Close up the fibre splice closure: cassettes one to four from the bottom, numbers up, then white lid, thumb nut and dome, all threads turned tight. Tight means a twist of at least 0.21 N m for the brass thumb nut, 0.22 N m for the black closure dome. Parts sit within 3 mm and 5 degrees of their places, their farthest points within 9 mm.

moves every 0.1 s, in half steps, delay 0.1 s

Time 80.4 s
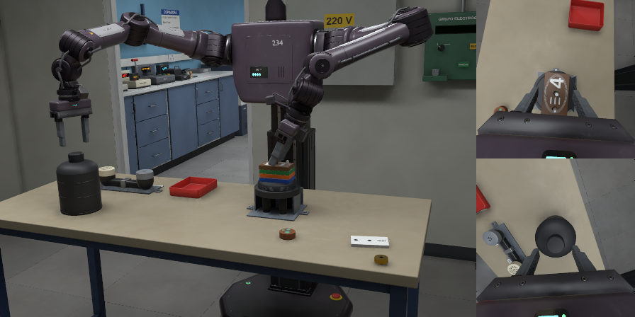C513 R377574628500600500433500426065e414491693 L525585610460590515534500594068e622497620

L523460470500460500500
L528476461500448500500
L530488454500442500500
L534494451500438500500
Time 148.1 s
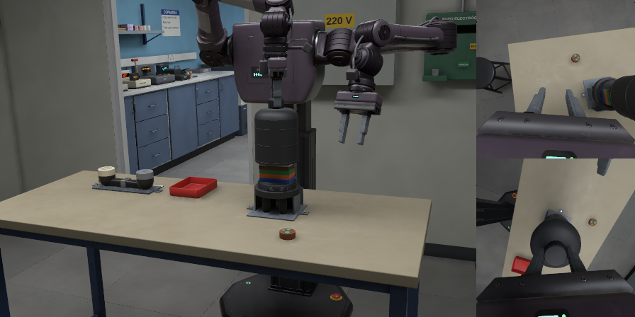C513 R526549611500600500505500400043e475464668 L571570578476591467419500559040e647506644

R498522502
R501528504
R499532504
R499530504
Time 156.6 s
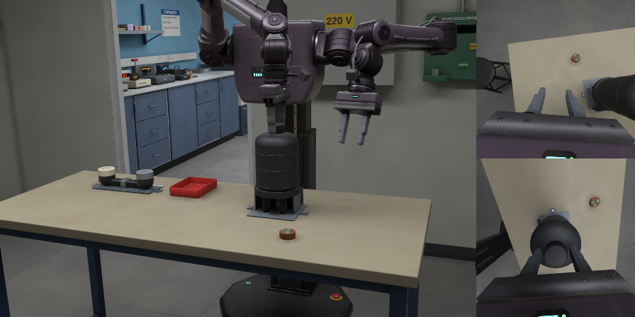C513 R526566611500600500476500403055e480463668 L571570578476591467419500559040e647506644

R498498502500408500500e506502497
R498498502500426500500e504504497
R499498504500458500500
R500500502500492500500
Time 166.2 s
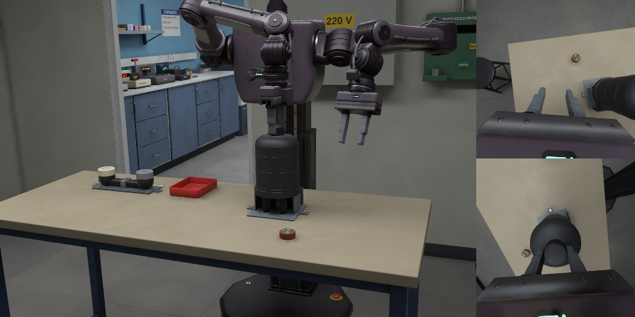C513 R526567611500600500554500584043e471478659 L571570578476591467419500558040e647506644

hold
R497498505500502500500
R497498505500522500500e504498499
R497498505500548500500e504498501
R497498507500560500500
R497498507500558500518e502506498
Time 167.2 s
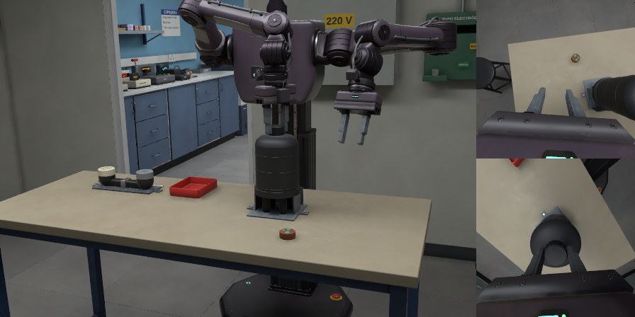C513 R525567611500600500584500554048e470478659 L571570578476591467419500559040e647506644

hold
hold
hold
hold
R499484504
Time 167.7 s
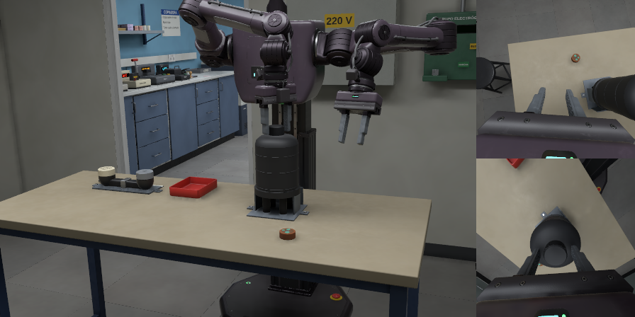C513 R526567611500600500585500553062e470478659 L571570578476591467419500559040e647506644

R495468505500498500528e508474513
R477458510503484504500
R456458518507468507500
R435470522510456508500e501452530
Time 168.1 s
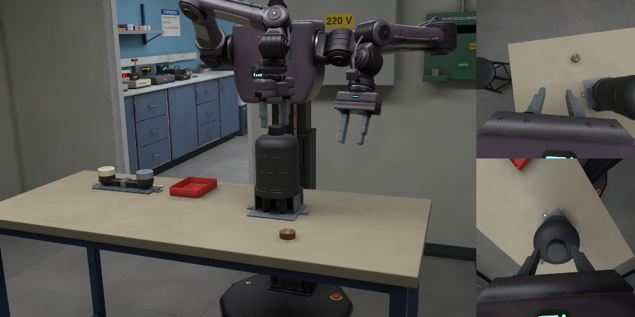C513 R521559613497600503578501563083e470471663 L571570579476591467419500559040e647506644

R421482524512446512500e504450536
R415490527511442514500e506460532
R413492527511440516500e499468529
R413492526507440517500e494472525
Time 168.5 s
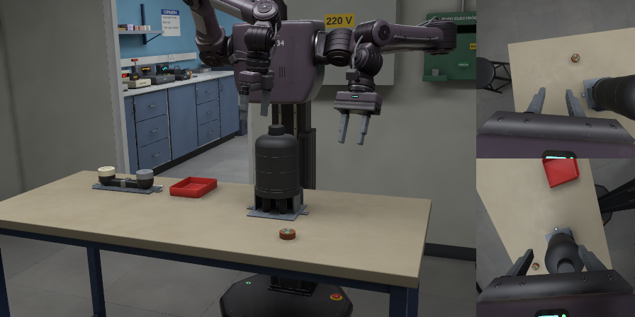C513 R503556618485599507544500590090e469461671 L571570578476591467419500559040e647506644

R415492523505440517500
R415492523503440518500
R419494522501444518500
R430494518501452516500
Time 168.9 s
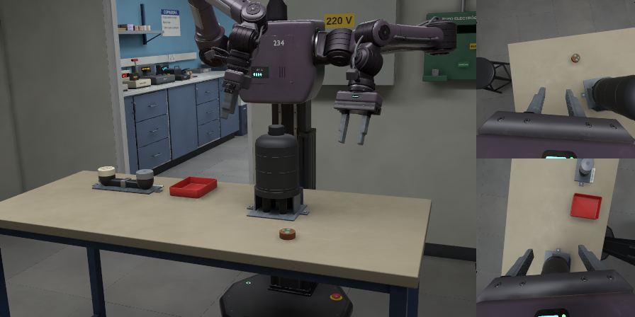C513 R487555622472596501505501600090e465454679 L571570578476591467419500559040e647506644

R444494514500460514500
R459496509498470511500
R475498506499482506500
R487498504500492502500
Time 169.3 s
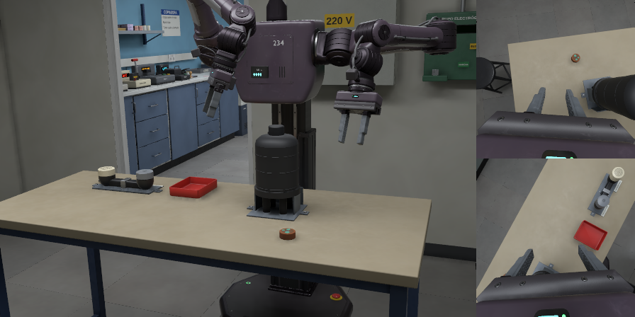C513 R476554624464593492478500597090e462451684 L571570578476591467419500559040e647506644

hold
R499500504498500500500
hold
R501498504500500500500
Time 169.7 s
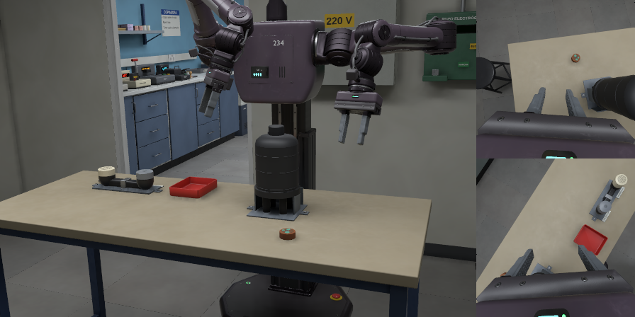C513 R475555624464593491476500597090e462451684 L571570578476591467419500558040e647506644

hold
R498500502
hold
hold
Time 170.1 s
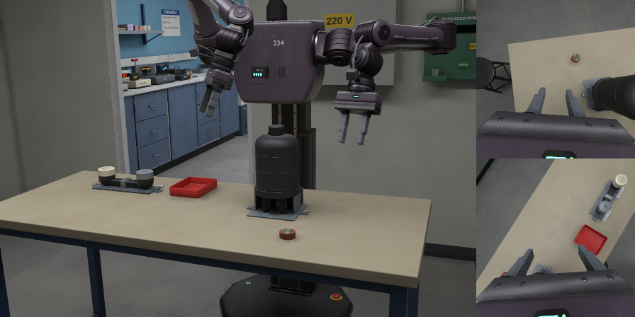C513 R475555624464593491476500597090e462451684 L571570578476591467419500558040e647506644

hold
hold
hold
hold
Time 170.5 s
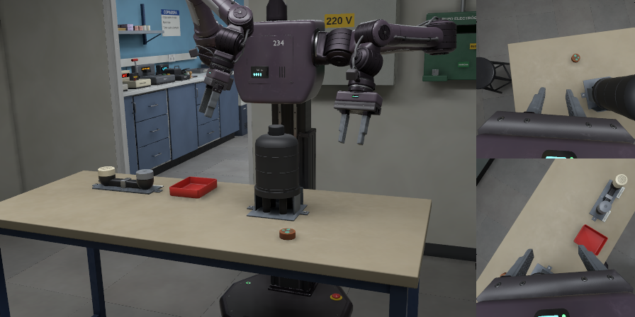C513 R475555624464593491476500597090e462451684 L571570578476591467419500559040e647506644

hold
hold
hold
hold
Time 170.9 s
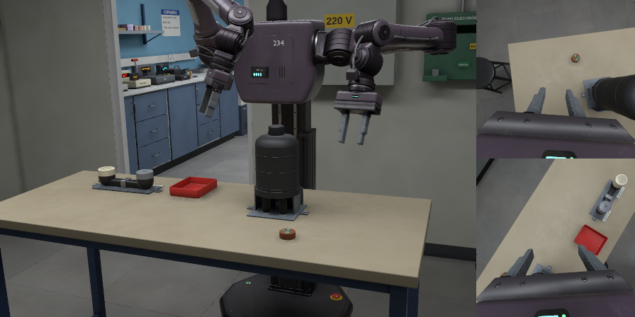C513 R475555624464593491476500597090e462451684 L571570578476591467419500559040e647506644

done
